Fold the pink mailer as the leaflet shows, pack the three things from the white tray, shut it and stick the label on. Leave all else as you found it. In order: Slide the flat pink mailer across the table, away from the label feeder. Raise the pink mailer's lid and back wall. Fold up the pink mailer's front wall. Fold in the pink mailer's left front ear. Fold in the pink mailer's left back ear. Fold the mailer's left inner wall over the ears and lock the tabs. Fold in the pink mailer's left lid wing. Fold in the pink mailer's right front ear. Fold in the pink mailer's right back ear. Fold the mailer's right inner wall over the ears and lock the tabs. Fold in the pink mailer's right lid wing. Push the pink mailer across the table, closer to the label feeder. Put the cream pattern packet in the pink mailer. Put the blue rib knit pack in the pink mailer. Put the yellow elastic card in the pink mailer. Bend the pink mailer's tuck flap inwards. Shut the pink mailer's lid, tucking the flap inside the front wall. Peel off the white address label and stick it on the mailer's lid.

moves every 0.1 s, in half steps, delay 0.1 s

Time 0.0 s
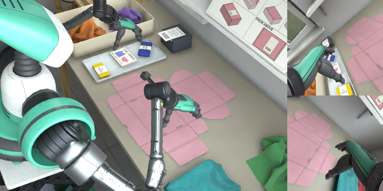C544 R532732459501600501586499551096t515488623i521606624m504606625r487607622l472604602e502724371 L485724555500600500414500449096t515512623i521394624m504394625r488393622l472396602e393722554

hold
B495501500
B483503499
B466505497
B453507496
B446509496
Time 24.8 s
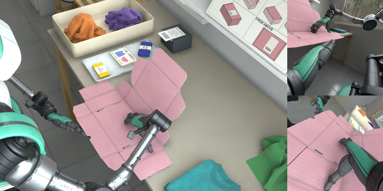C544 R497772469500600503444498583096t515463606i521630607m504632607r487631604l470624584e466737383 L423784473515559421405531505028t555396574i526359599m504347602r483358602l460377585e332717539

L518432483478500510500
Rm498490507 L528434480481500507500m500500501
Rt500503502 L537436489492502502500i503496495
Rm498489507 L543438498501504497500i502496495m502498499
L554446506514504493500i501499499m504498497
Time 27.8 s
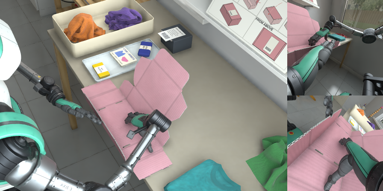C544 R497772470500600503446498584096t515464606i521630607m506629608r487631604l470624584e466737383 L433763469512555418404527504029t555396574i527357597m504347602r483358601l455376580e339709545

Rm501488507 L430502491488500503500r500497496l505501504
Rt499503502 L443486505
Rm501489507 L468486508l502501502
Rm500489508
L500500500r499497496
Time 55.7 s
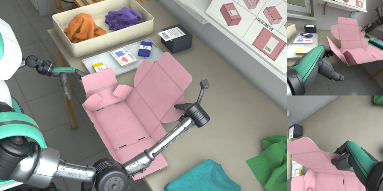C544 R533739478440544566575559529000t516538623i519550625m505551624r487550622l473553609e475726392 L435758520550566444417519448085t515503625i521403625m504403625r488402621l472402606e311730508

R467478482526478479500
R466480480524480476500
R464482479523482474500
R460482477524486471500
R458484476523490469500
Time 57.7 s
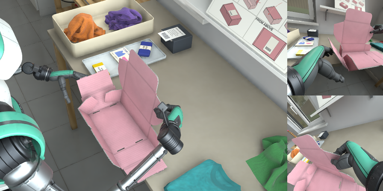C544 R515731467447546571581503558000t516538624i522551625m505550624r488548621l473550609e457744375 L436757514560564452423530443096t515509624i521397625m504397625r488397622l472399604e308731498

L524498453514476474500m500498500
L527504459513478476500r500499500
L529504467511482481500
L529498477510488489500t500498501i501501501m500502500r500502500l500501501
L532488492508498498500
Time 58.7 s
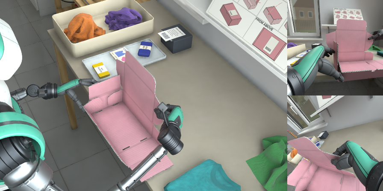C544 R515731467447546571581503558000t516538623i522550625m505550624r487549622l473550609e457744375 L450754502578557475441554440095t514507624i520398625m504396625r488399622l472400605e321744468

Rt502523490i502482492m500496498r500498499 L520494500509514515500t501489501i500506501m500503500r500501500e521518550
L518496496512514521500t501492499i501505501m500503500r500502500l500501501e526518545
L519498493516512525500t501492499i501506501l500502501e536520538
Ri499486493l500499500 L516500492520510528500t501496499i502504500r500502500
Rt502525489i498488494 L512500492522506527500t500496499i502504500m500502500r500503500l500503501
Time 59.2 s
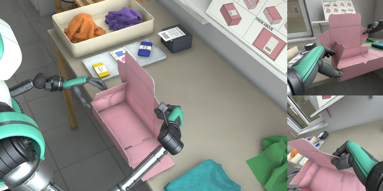C544 R515730467447546572581503558000t515537624i522549625m504550624r487550622l473549609e457744375 L455752502564571471426548453073t515491626i519404627m504403625r488403621l472402606e327749479

L509500491522500527500t500494499i501505500m500503500r500504500l500502501e536514521
Ri500485493 L507502492523496527500t500491499i501507500m500505500r500505500l500502501e531512529
L506502493523496525500t501489499i501509500m500505500r500505500l500501500e532512527
Ri499486494 L506504493521496526500t501487499i501511500m500506500r500505500l500503501e540514514
L506506493519496526500t501486498i500514500m500507500r500506500l500505501
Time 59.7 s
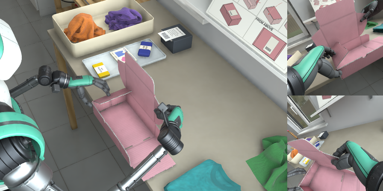C544 R515730467447546572581502558000t515537624i520550625m504550624r487550622l473548609e457744375 L456753501546588487416538461065t515487625i520407626m504408625r488409621l473408608e336753484

Ri500485493 L506506493517498527500t500491499m500507500r500507500l500506501e550512521
Ri501484492 L502506495513500523500t500496499m500507500r500508500l500507500e538508529
L501508497506500513500t500499500i500506500m500507500r500506500l500506500
Ri498488494 Lt500501500r500504500
Ri497490495 Lt500502500i501504500
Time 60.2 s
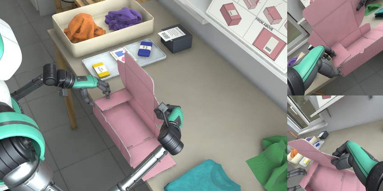C544 R515731467447546571581503558000t516537624i523549625m504550623r487550622l473548609e457744375 L457753500530595501411529464053t516481624i520414626m504411625r488419621l473417609e346755488

Lt500502500r500502500
Rt501513496i498494498m500498499r500499499 Lt500503500i501503500m500505500r500501500
Rt500499500i501499500m500499500r500499500 Lt500511500i500497500m500499500r500489500l500489499
Ri502500500m500501500r500501500l500501500 Lt500511500
Rt500498500i501501500m500502500r500502500l500502500 Lm500501500r500492500l500493499
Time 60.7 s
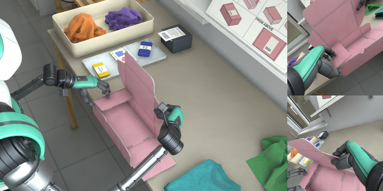C544 R515730467447546571581503558000t516536624i522550625m504550624r487550621l473548609e457744375 L457753500530595501411529464058t515486624i521414626m504411625r488419622l472416609e346755488

R499502503t500499500i501503500m500503500r500503500l500503500 Lt500506500i501497499m500501500r500497500l500499500
Rt500498500i501503500m500503500r500504500l500504500 Li501497499m500501500
Rt500492500i501513500m500510501r500511500l499513500 Ll500499500
Rt500488500i500518501m500513501r501515500l499518501 L500500500500500500500i501498500m500501501
Rt500484500i499516500m500517501r501517500l499520501
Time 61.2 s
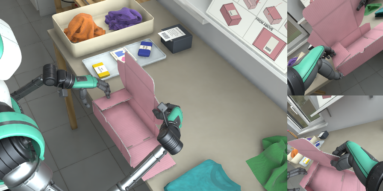C544 R515731467447546571581503559007t515532624i524555625m504555624r487555621l473554609e457744375 L456753500530595501411528464072t515496625i521410625m504409624r488410622l472408608e346755488

Ri498514500m500514501
Rt500494500m500511500r500511500l501510499 Li500500501
Ri498505500m500506500l500507499
Ri499502500
Li499501500
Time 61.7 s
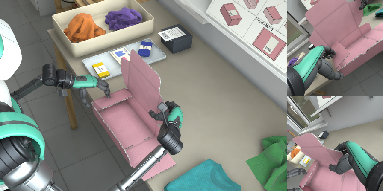C544 R515731467447546571581503559043t515517624i522575626m504575625r488576622l473576609e457744375 L456753500531595502412529463072t515497625i522409626m504410626r488410622l472408608e346755488

hold
R497500499 L502506499497502504500i499501500
L504510498496502506500
R497500499 Li500502500
R501500497 Lm500499500
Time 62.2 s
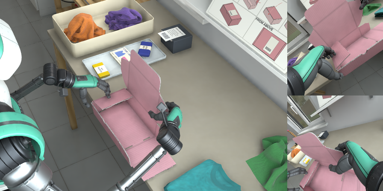C544 R514731467447546571581503558043t515517624i521576626m504576625r488577622l472579609e456744375 L457753500529596501411527464072t515497625i521409626m504410625r488410622l472408608e347755488

R509496487
R519490474 Li500502500
R529482453 Lm501499501
R534478440499498498500
R519486442497496495500
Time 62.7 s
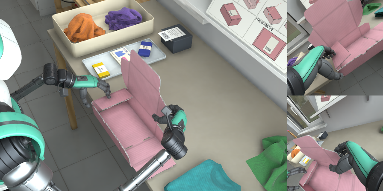C544 R518729462447546571581503558043t515517624i521576626m504576625r488577622l472579609e458742373 L457753500529596501411527464072t515497625i521409625m504410625r488410622l472408608e347755488

R496498453495492489500 Li500502500
R472504458491486480500
R455504457487480473500 Li500502500
R450506459486476471500
R451508466486476471500
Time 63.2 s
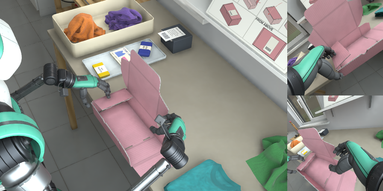C544 R514728447448559562574494567044t515517624i521576626m504576625r488577622l472579609e457741364 L457753500529596501411527464071t515497625i521410625m504410625r488410622l472408608e347755488

R460508477486478471500
R468510488486478471500 Lm500498501
R471512500486478471500
R468512508486478471500
R466512516486476469500
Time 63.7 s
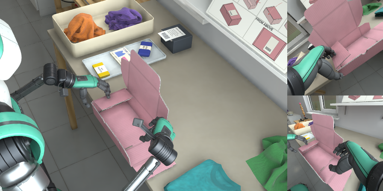C544 R504731443457579544557486581044t515517624i521576626m504576625r488577622l472579609e455739357 L457753500529596501411527464071t515497625i521410625m504410625r488410622l472408608e347755488

R465514523486476469500 Li500501501
R464514528486478471500
R466516531486478471500 L502508499
R466516536486478471500 Lm500498501
R467516538486478471500
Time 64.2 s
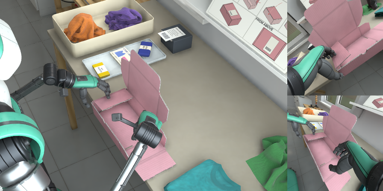C544 R496736448473593525535485593044t515517624i521576626m504576625r488577622l472579609e457738357 L456753500529596501411527464071t515497625i521411626m504410625r488410622l472408608e347755488

R471516538486478471500
R476516538486480471500
R477512540488480470500 Li500500499
R477510540488478470500
R477512541486478471500
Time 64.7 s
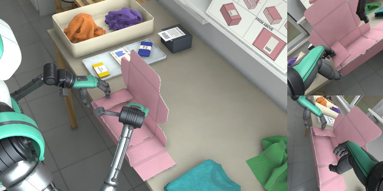C544 R490739457494599511515490598044t515517624i521576626m504576625r488577622l472579609e461736361 L456753500529596501411527464071t515497625i521411626m504410625r488410622l472408608e347755488

R477514544486478471500
R476518549489480472500
R476524553492482477500 Li500499500
R481544558494490487500
R484562556497496495500
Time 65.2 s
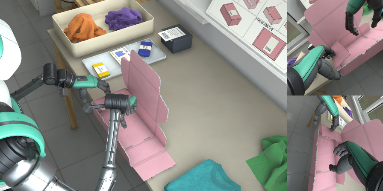C544 R484744470519598501494500600044t515517624i521576626m504576625r488577622l472579609e466735371 L456753500529596501411527464071t515497625i521410625m504410625r488410622l472408608e347755488

R491578537
R497582517
R502574504
R502558499
R500542500
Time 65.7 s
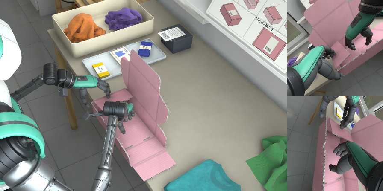C544 R482763477520598500494501600044t515517624i521576626m504576625r488577622l472579609e462740375 L456753500529596501411527464072t515497625i521410625m504410625r488410622l472408608e347755488

R500532500
hold
R501514497 Lm500499501
Ri500502500
hold
L504508500499502503500t500503500i500497500m500496501r500496500l500497499
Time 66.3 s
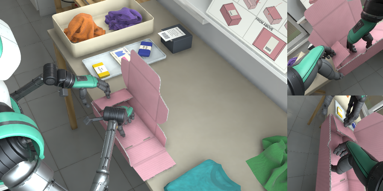C544 R482767477520598502494499600043t515517624i520575625m504576625r488577622l472579609e460741373 L456753500529596501411527464072t515497625i521410625m504409625r488410622l472408608e347755488

Ri501503501 L511510499500508504500t500505500i500495500m500494501r500495500l500496498
R504512498 L517512499503514507500t500502500i500498500m500495501r500497500l500497499
L518512500504520509500t500506500i500494500m500489501r500494500l500494498
Ri501504501 L511510504507526510500t500503500i500497500m500493500r500497500l500496498
L504508509507532510500t500506500i500494500m501489500r500494500l500494497
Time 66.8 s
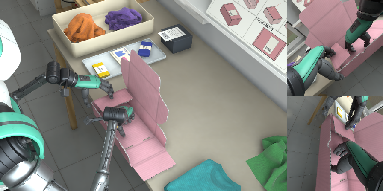C544 R482767477520598502494499600043t515517624i521575625m504576625r488577622l472579609e460741373 L458753500526597502407525474084t515502625i521404625m503402626r488404622l473404607e349755492

Ri501504502 L499506512506538508500t500503500i500498500m501494500r500497500l499496498
Ri501505502 L499506512506540504500i500498500l499496498
L502504510507540501500t500497500i500503500m501501500r500502500l499500500
Ri501506501 L506504508508540498500m500504500r500503500
L509504509506540495500t500496500i501506501m500507500r500504500l500502501
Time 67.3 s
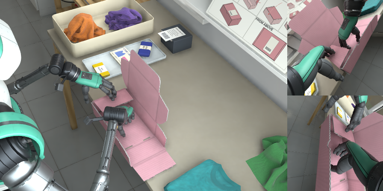C544 R482767477520598502494499600043t515517624i521574626m504576625r488577622l472579609e460741373 L458754503523597502403523506092t515505625i520401625m504394625r488401622l473404606e349752505

Ri501507501 L511504508504540494500t500496500i501506501m500512500r500504500
L512504507500540496500t500496500i501506501m500512500r500504500l500503501
L513504505492540497500t500496500m500510500r500504500l500503501
Ri501508500 L513506505486538498500t500497500i500504500r500504500l500504501
L515506504484538499500t500497500m501505500r500504500l500504501
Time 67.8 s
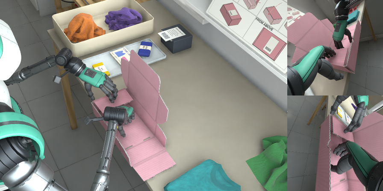C544 R482767477520598502494499600043t515517624i521575626m504576625r488577622l472579609e460741373 L461754504527596495410527536077t515499625i521407626m503407625r488406622l473408608e350747515

L516506501484538499500t500497499i500505499m501505500r500504500l500505501
Ri500508501 L515504499489540501500t500497500m501505501r500504500
L513506500496540502500t500496500i500504500m500505501r500504500l500503500e549492515
L513506500501540502500t500495500i500504500m500505500r500504500
Ri500509501 L514506498503540501500i500505500m500504500r500505500l500502500
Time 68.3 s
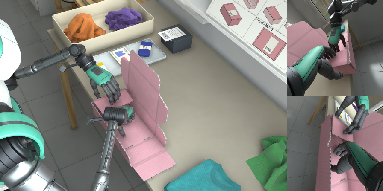C544 R482767477520598502494499600043t515517624i521575625m504576625r488577622l472579609e460741373 L464755504522595477429531563065t515494625i521414625m504414625r488413622l473414609e360744521

L513506499505536502500t500496500
L511508499508528503500t500496500r500504500l500503500
L506512499512516507500t500485499i500508500m500505500l500502500
L504516498517506512500t501480497i500511499m500506499r500504500l500504500
L502518499521500517500t501474495i500515499m500509499r500507500l500506500
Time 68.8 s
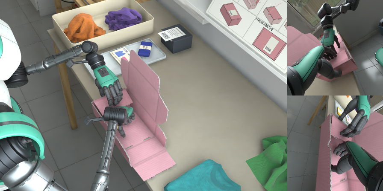C544 R482767477520598502493499600043t515517624i521575625m504576625r488577622l472579609e460741373 L466756504513597480446524581049t515484624i521421625m504419625r488419622l473417609e371741524

Ri501510501 L504518500524500518500t501484497i500508499m500507499
L504518498526500517500t501485497i500509499m500508499r500507500l500507500
Ri501510502 L504520498526498517500t501486498i500507499r500506500l500505500
L503524501520498515500t501484497i499509498m500507499r500506500l500506500
L501524502514498511500t502483497i499509499m500506500r500505500l500505500
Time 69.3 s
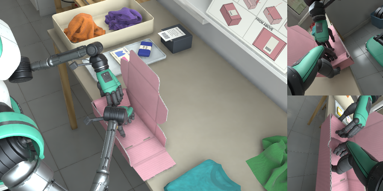C544 R482767477520598502494499600043t515517624i521575625m504576625r488577622l472579609e460741373 L465760505498600502444498583030t515475623i521431624m504429624r488428622l473426609e376737527

Ri501511501 L501524502507498506500t502482496i499508499m500506500r500505500l500505500
L501520502t502481495i500507499m500505500r500504500l500504500
L499518503500502500500t502480493i500507498m501505499r500505500l500505500
Ri501512500 L498516501496504497500t502479493i500508498m501505499r500504500
L496518502494506496500t502479493i500509498l500503500
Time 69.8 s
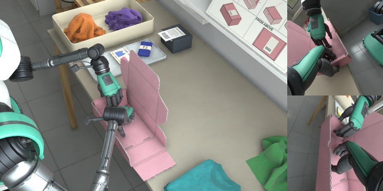C544 R482767477520598502494499600043t515517624i521575626m504576625r488577622l472579609e460741373 L464763506495600506444492583017t516469622i520437623m504435624r488435622l472434609e377737528

L495518503491504495500t502478493i500510498m500505499r500505498
L495518503490504493500t502478492i500511497m500505498r500505498
L495518504489502494500t502477491m500506498r500505498
L495516504486502493500t503476491i500512496
L494516505483500492500
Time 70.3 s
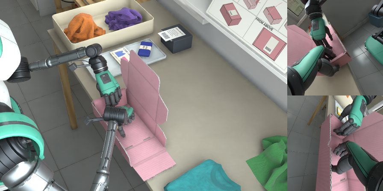C544 R482767477520598502494499600043t515517624i521576625m504576625r488577622l472579609e460741373 L464763507501600499447502585015t516466622i521437624m504436624r487437622l472436609e374738528

L494514505482500491500
L495514504482500491500i500514495m500507497r501505498
L495510503482500491500
Ri501512500 L496508502485500492500t502483493r501505498
L497506499486500493500t502481492i499516495m500508497l500502500
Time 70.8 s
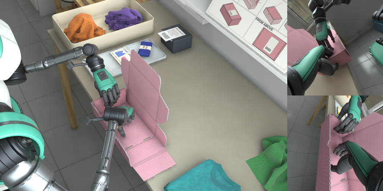C544 R482767477520598502493499600043t515517624i521576625m504576625r488577622l472579609e460741373 L463763508509599486448517584007t516461621i521439624m504438623r488438621l472436609e369740526

Ri501513501 L499502498489500494500t503483493m500507499r500503499l500504500
L499500498489500494500
L499500498489500494500t503482493l501502500
L500500500489498494500r500503499l501502500
L500498500491498495500
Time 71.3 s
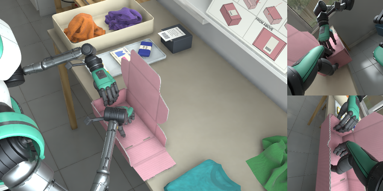C544 R482767477520598502493499600044t515517624i521576625m504576625r488577622l472579609e460741373 L463763508515596475450529581003t515460621i520442624m504441624r488440620l472437610e367741525

L499498498494500496500
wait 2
Lt504482492m501506497l501504499
hold
L501498497496498497500
L502498499493498494500
L502496499491498495500
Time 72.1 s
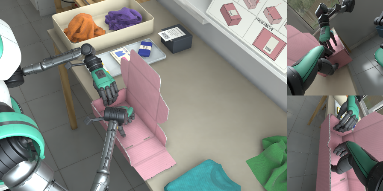C544 R482767477520598502493499600044t515517624i521577625m504576625r488577622l472579609e460741373 L462763508516595473450532581003t515460621i520441624m504441624r488440620l472438610e366742524

L502496499491498495500
hold
hold
R495514498496504502500i501511501 L499496498496500497500
R489514496496506502500 L497496499496504497500
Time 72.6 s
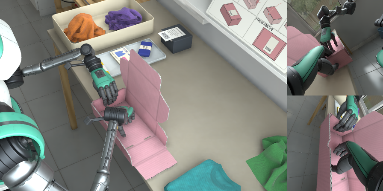C544 R482767477520598502493499600044t515517624i521577625m504576625r488577622l472579609e460741373 L462763508518593469451536579003t516460621i520441624m504441624r488440620l472438610e366742524

hold
R493514499496502500500i501509500
Ri502508500 Li500515494r500501500
hold
Ri503507500 L502496499500498500500
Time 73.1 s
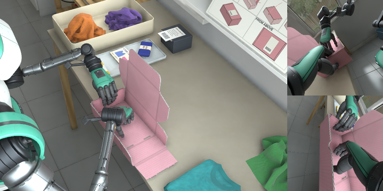C544 R481767477520598502497499600045t515517624i520579626m504576625r488577622l472579609e459742372 L462763508518593468453537580003t516460621i520441624m504441624r488441620l473439609e366742524

L502500495510496507500
Ri503506501 L503504492521494512500t502483493i499515493r500502500
L502510490527494516500
Ri503504501 L501516488530494517500
L501520488529494520500
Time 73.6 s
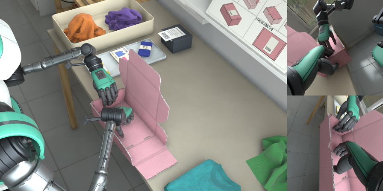C544 R481767477520598502497499600045t515517624i521579626m504576625r488577622l472579609e459742372 L462763508512597480449523583003t516460621i521442624m504442624r488441621l473440609e367740526

Ri503503500 L501524488526494519500
Ri503502500 L499528489518496514500t503479491i499511496m500504499r500503499
Ri503501500 L498530492511498508500
hold
Ri503500501 L499522494502500504500t503483493i500508497m500502499
